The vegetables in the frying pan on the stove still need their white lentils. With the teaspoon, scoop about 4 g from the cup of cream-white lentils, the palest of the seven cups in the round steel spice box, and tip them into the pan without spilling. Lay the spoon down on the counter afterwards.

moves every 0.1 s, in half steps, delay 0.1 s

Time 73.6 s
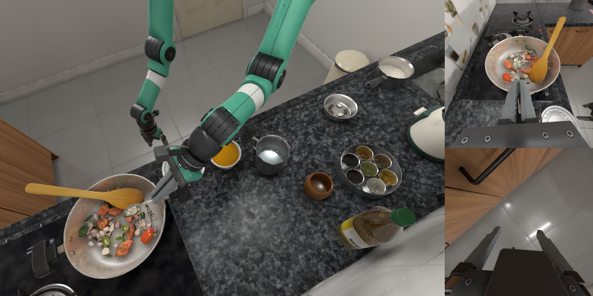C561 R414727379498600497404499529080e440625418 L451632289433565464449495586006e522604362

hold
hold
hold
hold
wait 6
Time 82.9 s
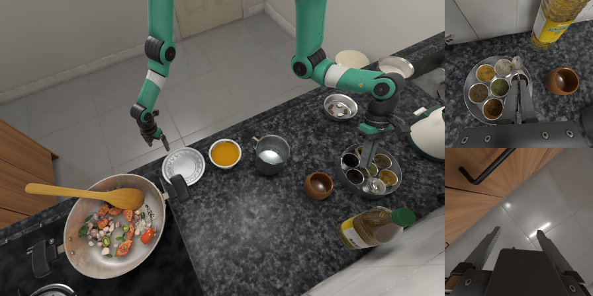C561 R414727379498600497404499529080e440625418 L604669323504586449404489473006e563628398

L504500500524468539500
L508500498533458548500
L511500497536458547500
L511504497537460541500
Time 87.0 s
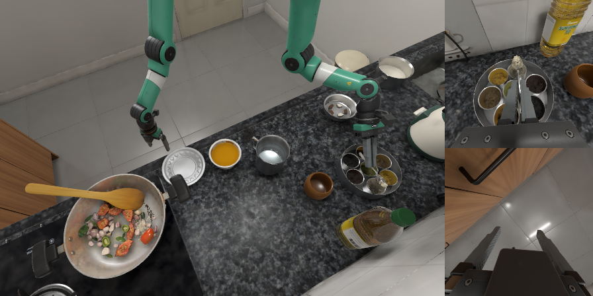C561 R414727379498600497404499529080e440625418 L614676326514565426403495477006e556630407

L462476495500510500500
L444466490500512500500
L421454486499518502500
L402444483499522502500
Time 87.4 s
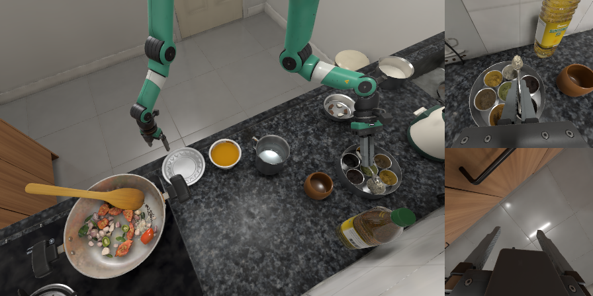C561 R414727379498600497404499529080e440625418 L608673325511566425402496481006e554630409

L384436479499528502500
L370432474499530502500
L362432472499532502500
L358432472499534502500
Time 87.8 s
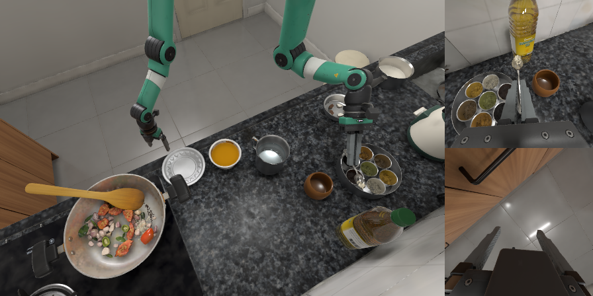C561 R414727379498600497404499529080e440625418 L590662322501566425400495495006e550630413

L355436473499536502500
L353440472499536502500
L351444468499536502500
L351446468499534502500
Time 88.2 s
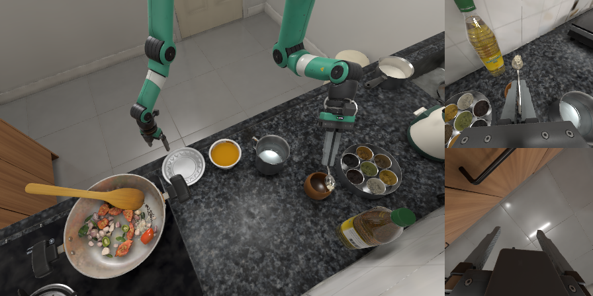C561 R414727379498600497404499529080e440625418 L565651317486566426401495515006e550630414

L350450465499536502500
L349454467499536502500
L348460464499536502500
L347462463499536502500
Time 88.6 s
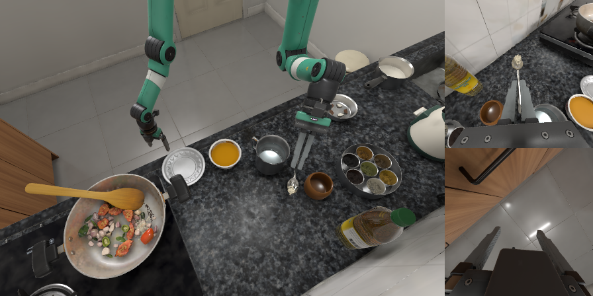C561 R414727379498600497404499529080e440625418 L539642311471566430406496534006e551630407

L347466463499536502500
L347470463501536503500
L347474463502534501500
L345478462500534500500
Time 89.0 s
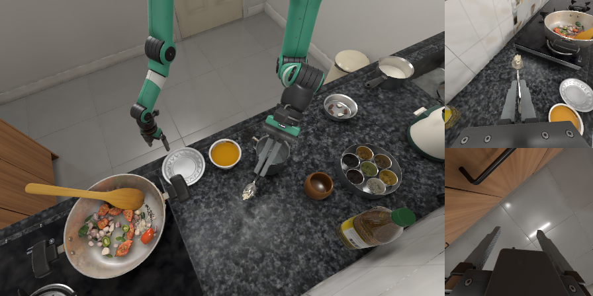C561 R414727379498600497404499529080e440625418 L513637305457566438415495553006e548628393

L346480461499534502500
L346484461499536502500
L349486460499534502500
L350488461499534502500
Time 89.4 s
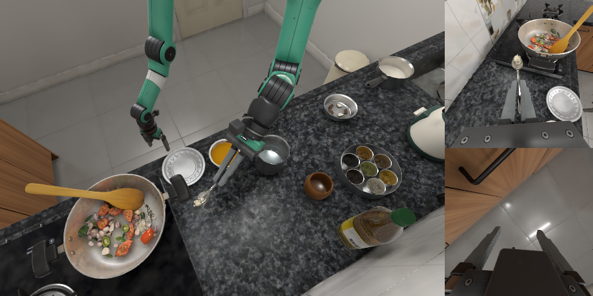C561 R414727379498600497404499529080e440625418 L487633298446566448428495569006e539622379

L360492464499530502500
L378494469499526502500
L403496474499522502500
L427496480500516500500
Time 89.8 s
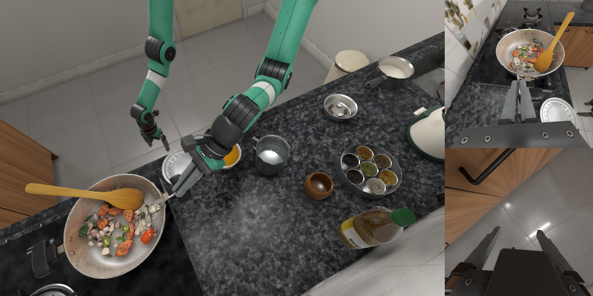C561 R413727379498600497404499529080e440625418 L462632292437566459442495581006e528612367

L450498486500510500500
L471498491500506500500
L485500494
L495500497
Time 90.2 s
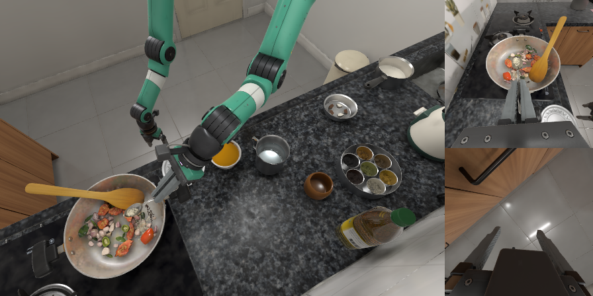C561 R413727379498600497404499529080e440625418 L452632289434566464448495585006e523605362

hold
hold
hold
L487502502516484509500
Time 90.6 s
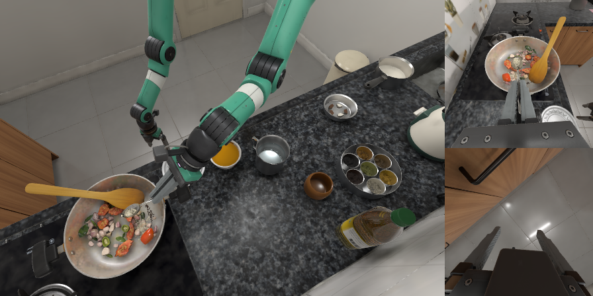C561 R414727379498600497404499529080e440625418 L451632289433566464449495586006e522604361

L474504506535466519500
L457508508556444531500
L449514510573430538500
L442522509583418544500
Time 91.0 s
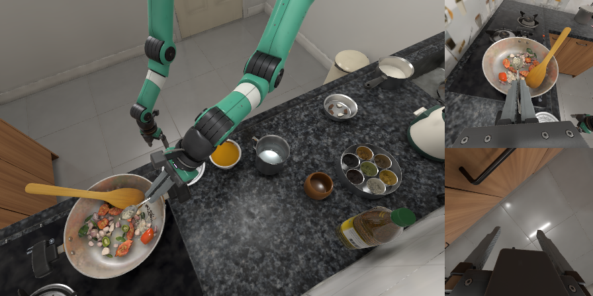C561 R414727379498600497404499529080e440625418 L447632289433565465437476574006e520603361

L443526505590412548500
L449522501591408550500
L458508497591408550500
L468490492590410548500
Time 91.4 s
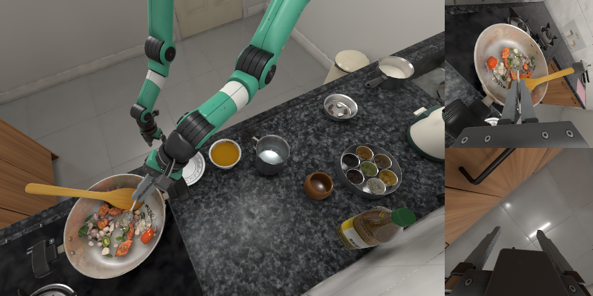C561 R413727379498600497404499529080e440625418 L437637291433566465427432512006e515598361

L475478486587416546500
L481472480578422541500
L487474479569432536500
L492480482553448529500
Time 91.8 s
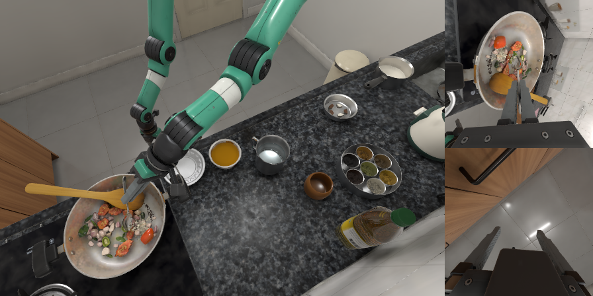C561 R414727379498600497404499529080e440625418 L432634288433565464460428443006e511592358

L495486484537464520500
L498494492521480512500
hold
hold
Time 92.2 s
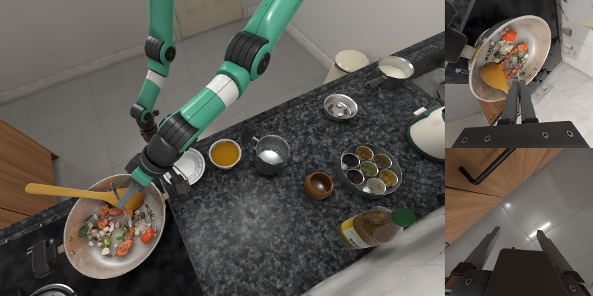C561 R414727379498600497404499529080e440625418 L431631286433565464487443419006e509586356

hold
hold
L514482512486514492500
L530464524471528486500
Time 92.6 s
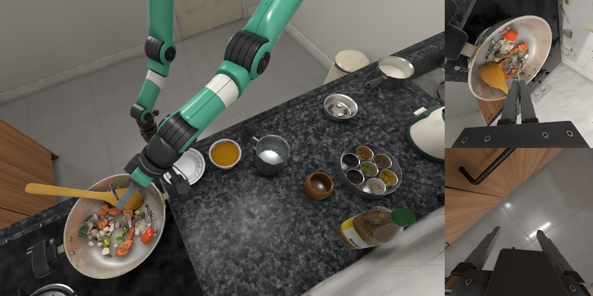C561 R414727379498600497404499529080e440625418 L431631286433565464488444418006e509585356

L562458537454542477500
L586468543446548470500
L621484546440548464500
L648498547440544460500
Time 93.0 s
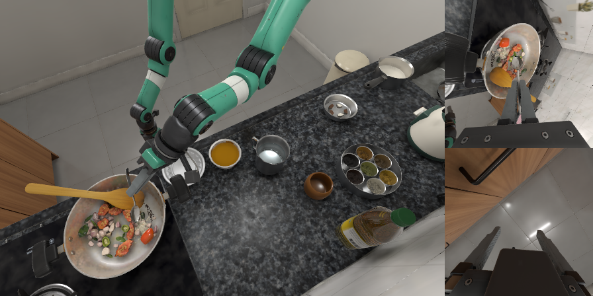C561 R413727379498600497404499529080e440625418 L442625292434565462462428442006e515599361

L667514544442540456500
L676528540446538452500
L683536537450538450500
L687540535454538447500
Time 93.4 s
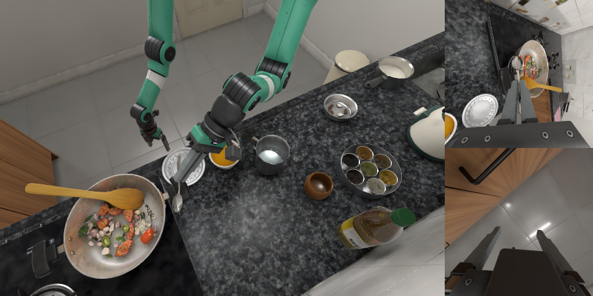C561 R414727379498600497404499529080e440625418 L471627299441567454434428480006e529615371

L690542532456538444500
L691544530458538443500
L692546528462540440500
L695546528467538440500
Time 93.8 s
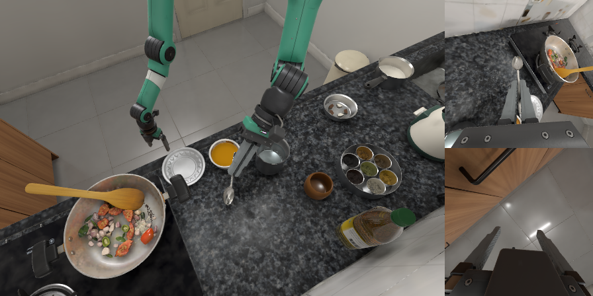C561 R414727379498600497404499529080e440625418 L503634305453571448413452514006e543624382

L690546528477528446500
L685546529489510457500
L674546532499490472500
L669548534506472485500
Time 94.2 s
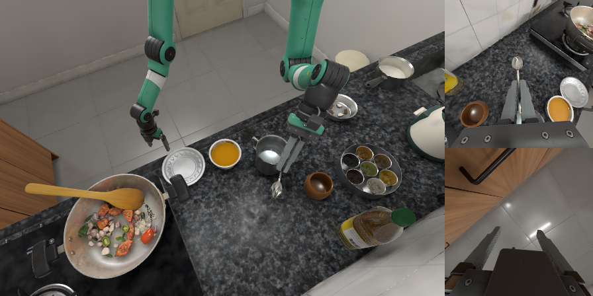C561 R414727379498600497404499529080e440625418 L536642310466576445407482531006e552628392

L662552534509462491500
L660556533512458495500
L659560531512458495500
L659564531512458495500
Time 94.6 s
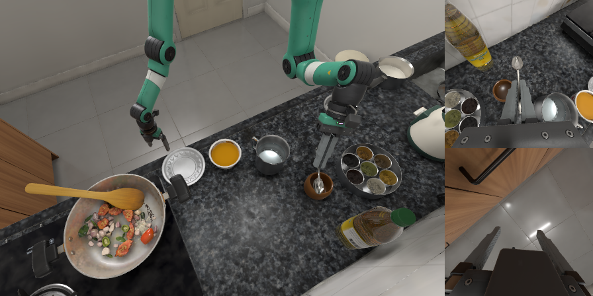C561 R413727379498600497404499529080e440625418 L564651316481580443402485510006e556629399

L657566530512458495500
L655568529512458495500
L637562525509464496500
L613554519507470495500
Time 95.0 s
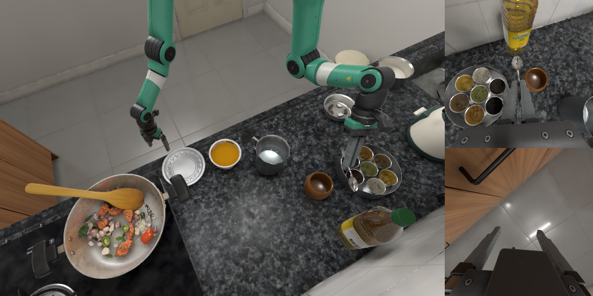C561 R414727379498600497404499529080e440625418 L590662321496584446402486485006e559629400

L577538513505480496500
L550524509504486497500
L528512504
L515506502
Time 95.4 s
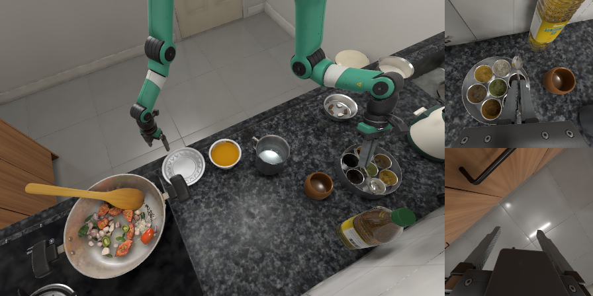C561 R414727379498600497404499529080e440625418 L604668323504586449404488474006e562628399

hold
hold
hold
L500502500510482519500
L501504498519464536500
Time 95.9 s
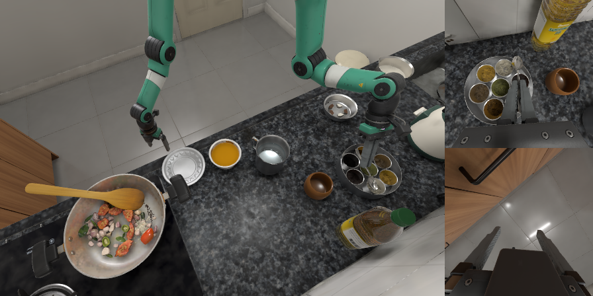C561 R414727379498600497404499529080e440625418 L605669323504586449404489473006e563628398

L506506494525454546500
L507506492526452544500
L509508491526454540500
L511508492527454538500
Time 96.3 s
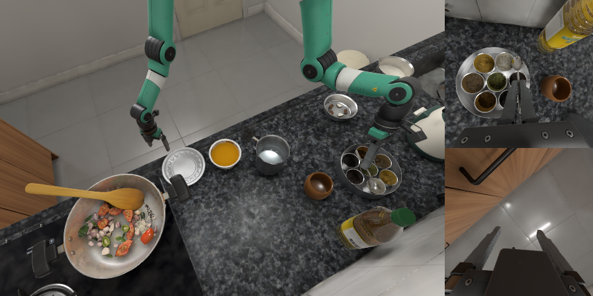C561 R414727379498600497404499529080e440625418 L605670322494591460418473450006e570625391

L513508489527456533500
L514508487527456533500
L510514485525458534500
L507518483519460536500
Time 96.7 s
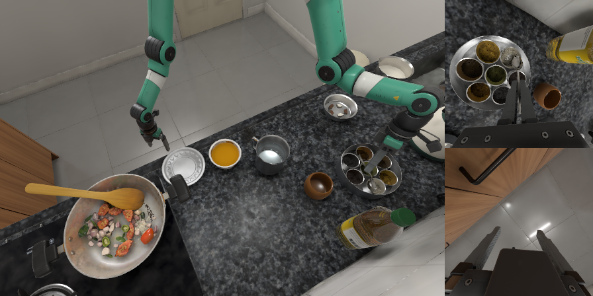C561 R414727379498600496404499529080e440625418 L607672321483595472442468425006e578619382

L504524489512472525500
L501528494502486513500
L499528497489490496500
L497524496474488485500
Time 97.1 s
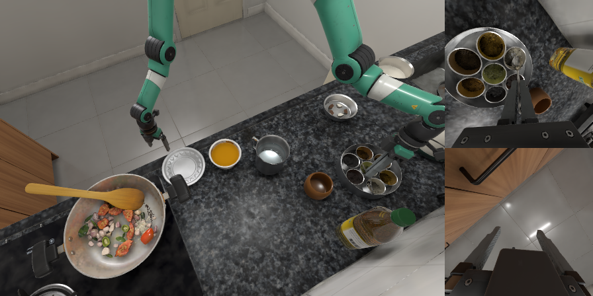C561 R414727378498600496404499529080e440625418 L608675319472593476463467413006e585613376

L500522500463484480500
L502522505461486480500
L510516510471494482500
L517510511485506485500
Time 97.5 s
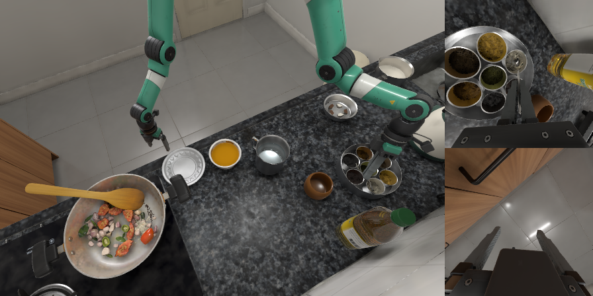C561 R413727379498600497404499529080e440625418 L608679318483589458466455418006e577621386

L518504512502518485500
L517502514509526484500
L513502514509530480500
L509502512507534479500
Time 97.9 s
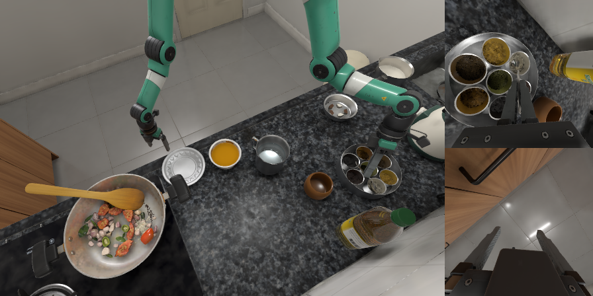C561 R414727379498600497404499529080e440625418 L611681320488589455456455423006e575623389

L509502509503536479500
L509502509500536479500
L505504507496532475500
L502506505494528469500
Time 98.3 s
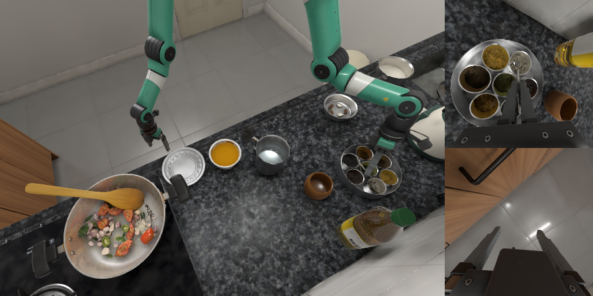C561 R414727379498600497404499529080e440625418 L613681322491591460435464433006e575623388

L498506504491526467500
L500506504489526466500
L502504505485526464500
L503498506482524463500
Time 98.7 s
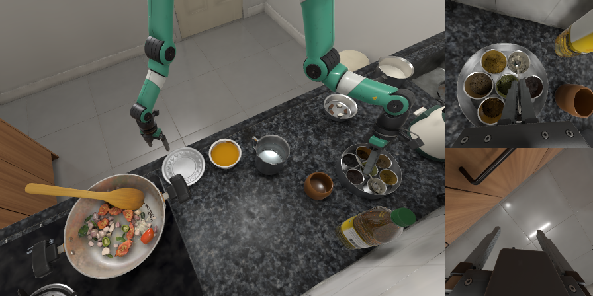C561 R413727379498600497404499529080e440625418 L613682323501590456419475447006e570625393

L500490509475524459500
L498482515469524458500
L499478513467522466500
L504478509469518478500
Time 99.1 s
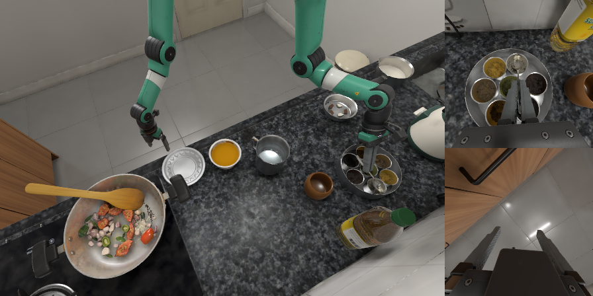C561 R414727379498600497404499529080e440625418 L613681325514581444408490463006e561629402

L508480502473518487500
L509482500475516491500
L505488498482512495500
L503492499
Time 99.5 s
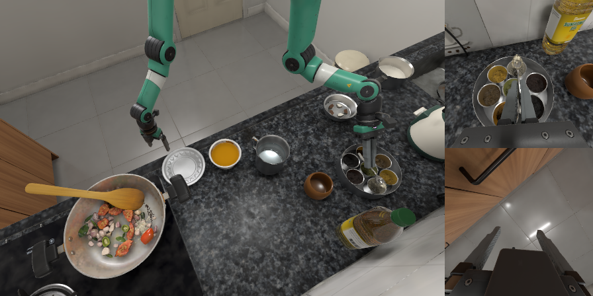C561 R414727379498600497404499529080e440625418 L614677326515569429403495475006e557630407

hold
hold
hold
hold
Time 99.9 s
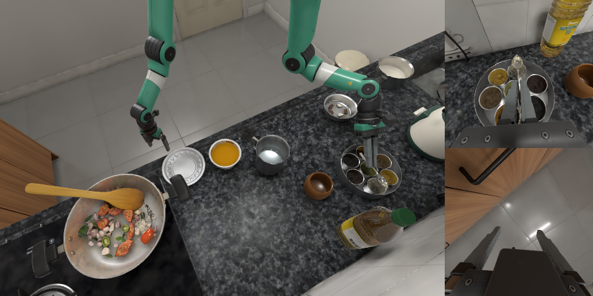C561 R414727379498600497404499529080e440625418 L614676326514565426403495477006e557630407

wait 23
L498500499
L492494498500502500500
L481488497500504500500
L462476495500508500500
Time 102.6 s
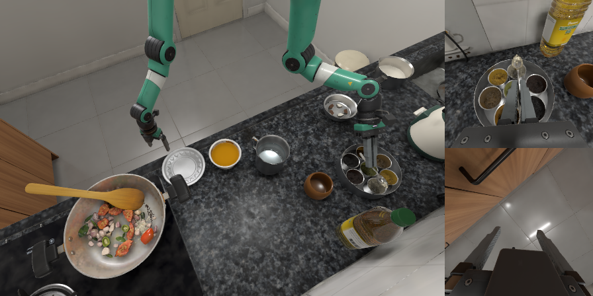C561 R414727379498600497404499529080e440625418 L614676326514565426403495477006e557630407

L443468491500512500500
L420454488500518500500
L402444483499522502500
L384436479499528502500
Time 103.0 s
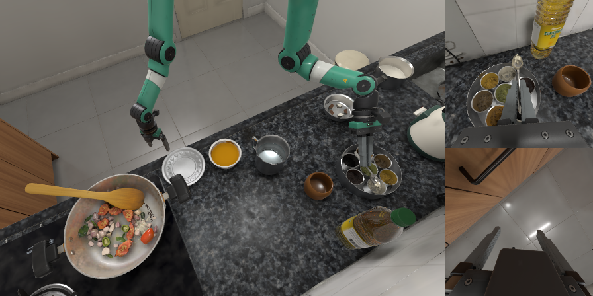C561 R414727379498600497404499529080e440625418 L605671324510566425402495483006e553630409

L369432476499532502500
L361432474499534502500
L356434471499534502500
L354436470499534502500
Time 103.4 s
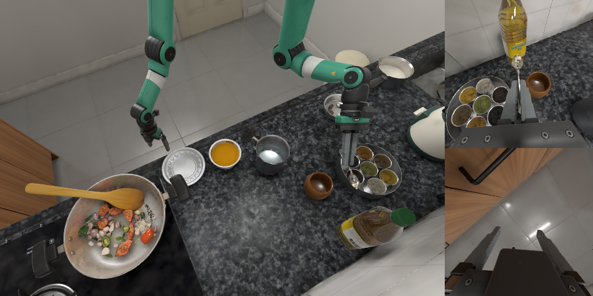C561 R414727379498600497404499529080e440625418 L584659321497566425400495500006e549630413

L353438469499534502500
L353442469499536502500
L351448468499536502500
L349452467499536502500
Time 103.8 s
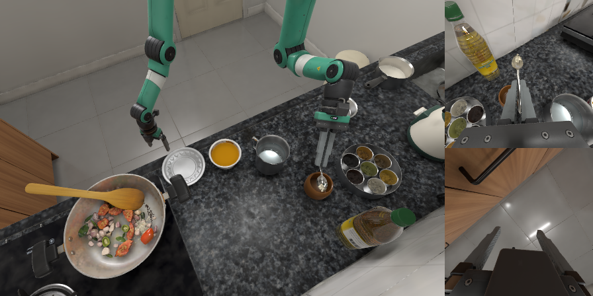C561 R414727379498600497404499529080e440625418 L559649315483566427402495519006e550630413

L347454466499536502500
L347458466499536502500
L346462465499536502500
L347468463501534503500
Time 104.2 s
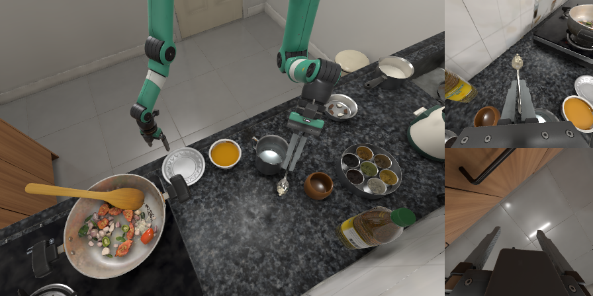C561 R414727379498600497404499529080e440625418 L533641310468566432408496539006e551630404

L345470462501534503500
L347474463499536502500
L347476463499536502500
L345480462500536500500
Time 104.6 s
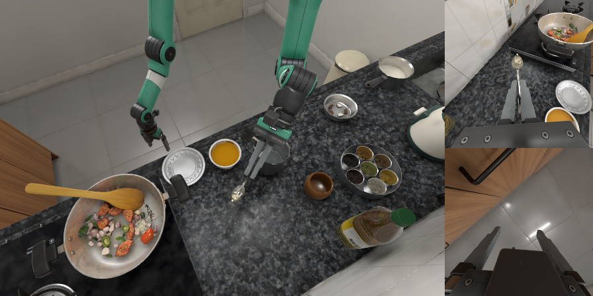C561 R414727379498600497404499529080e440625418 L507636303455566440418495557006e546627390

L346484461500534500500
L347486459500534500500
L350490461499534502500
L360492464499530502500
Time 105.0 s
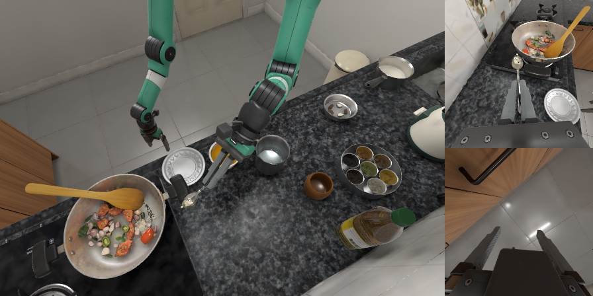C561 R413727379498600497404499529080e440625418 L480633296443566451431495573006e536620376

L376494468499526502500
L403496474499520502500
L427496480499516502500
L452498487500512500500
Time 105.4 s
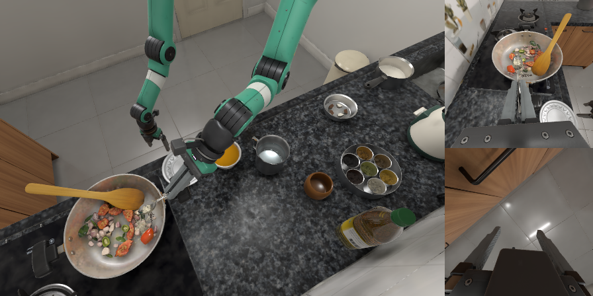C561 R413727379498600497404499529080e440625418 L458632291436566461444495583006e526609365

L470498492
hold
L495500497
hold
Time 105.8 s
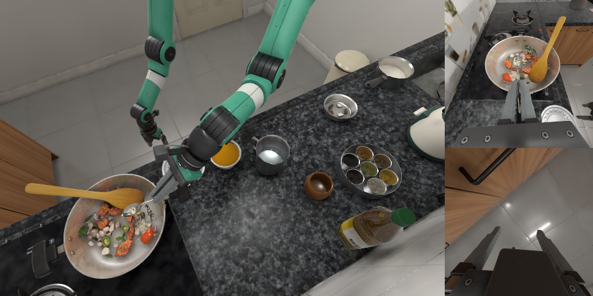C561 R414727379498600497404499529080e440625418 L451632289434566464449495586006e522604362

hold
hold
hold
hold
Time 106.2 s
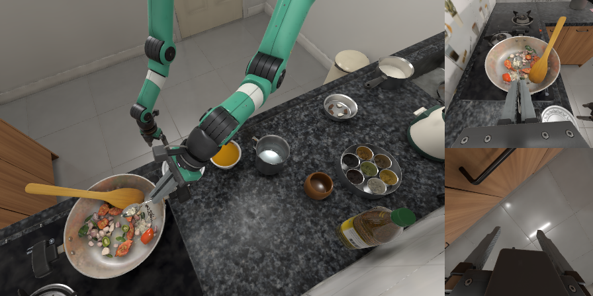C561 R414727379498600497404499529080e440625418 L451632289434566464449495586006e522604361

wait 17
L487502502516484509500
L474504506535466519500
L458510509558444532500
L449516510572430540500
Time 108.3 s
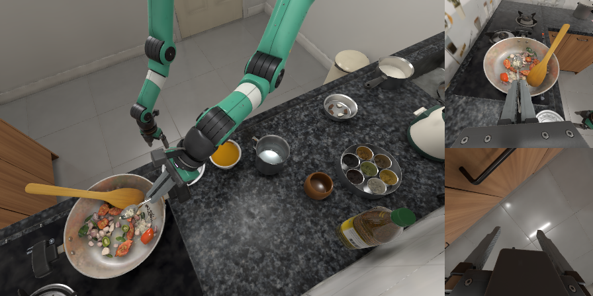C561 R414727379498600497404499529080e440625418 L448632289433566464440481578006e521603361

L442522509582418545500
L442526507588412547500
L449520501592408549500
L458508497594408550500
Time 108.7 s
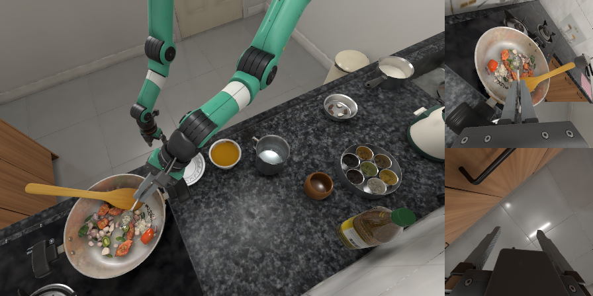C561 R414727379498600497404499529080e440625418 L439636291433566465426436522006e516600362

L468490492589410549500
L474478485587416546500
L481472480578424541500
L487474479569432536500
